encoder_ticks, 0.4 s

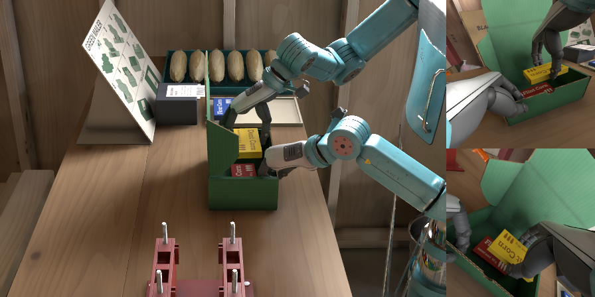R joints 45 8 -51 100 8 -94 50, 502 -21 100, 0 0 -100, 100 5 0, 51, tips 16 14 124, 21 80 125, 4 81 125. L joints 6 13 -22 120 16 -64 41, 442 69 64, 9 -54 -84, -100 -5 -7, 0, tips 13 -41 124, 18 -53 125, 3 -54 125. Torso joints 354. Base. Camera 565 1239 772, -1 -88 -48, -100 1 0
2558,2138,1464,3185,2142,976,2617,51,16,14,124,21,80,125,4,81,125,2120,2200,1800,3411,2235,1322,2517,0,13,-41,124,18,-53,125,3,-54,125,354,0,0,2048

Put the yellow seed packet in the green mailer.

2532,2101,1431,3089,2095,1065,2640,37,17,27,123,20,71,124,4,78,124,2119,2200,1800,3410,2235,1323,2517,0,15,-65,114,20,-38,117,5,-43,119,354,0,0,2048
